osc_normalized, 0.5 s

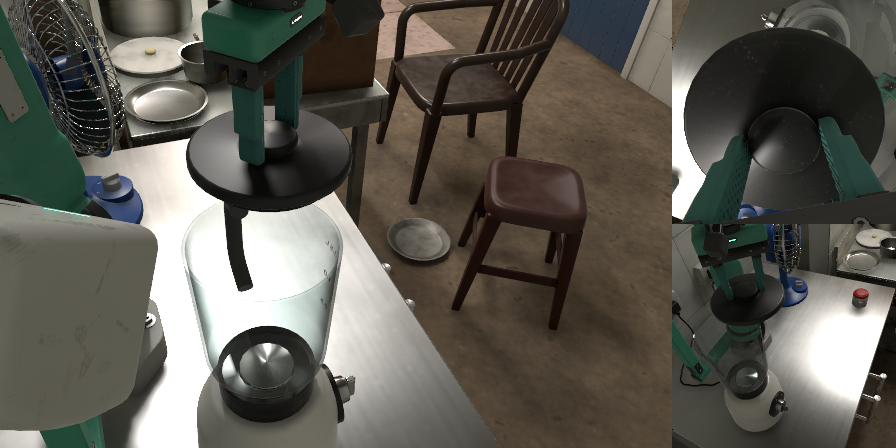R 197 -160 428, 0 0 -100, -74 -67 0, 51. Camera 58 -598 724, 32 68 -66, 92 -39 6

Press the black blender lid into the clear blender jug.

[-0.119, -0.270, -0.057, 0.005, 0.004, -0.258, 0.26]
